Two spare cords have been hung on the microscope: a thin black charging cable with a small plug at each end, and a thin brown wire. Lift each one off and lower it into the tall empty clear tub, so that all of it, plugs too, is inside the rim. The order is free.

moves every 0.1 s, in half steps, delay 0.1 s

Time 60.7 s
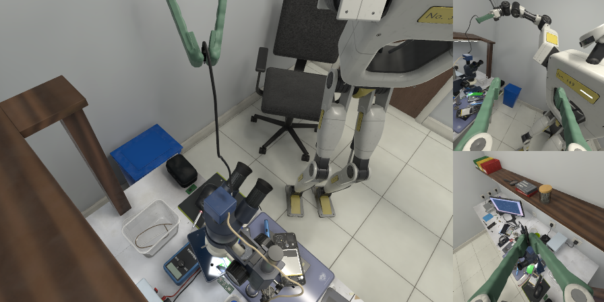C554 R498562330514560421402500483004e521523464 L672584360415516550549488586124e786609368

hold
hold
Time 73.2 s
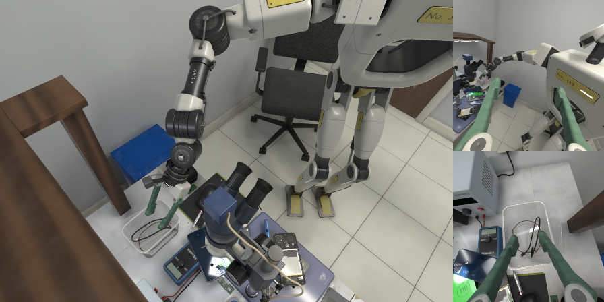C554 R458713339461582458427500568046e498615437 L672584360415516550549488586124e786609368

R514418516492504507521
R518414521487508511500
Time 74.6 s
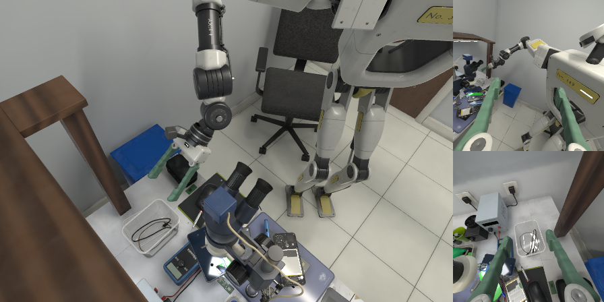C554 R466681348444567451434500575080e494578443 L672584360415516550549488586124e786609368

hold
hold
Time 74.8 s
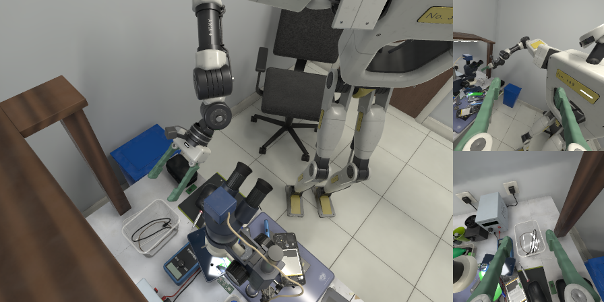C554 R466681348444567451434500575080e494578443 L672584360415516550549488586124e786609368

hold
hold
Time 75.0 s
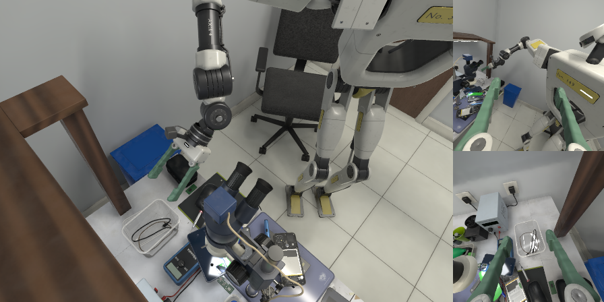C554 R466681348444567451434500575080e494578443 L672584360415516550549488586124e786609368

done
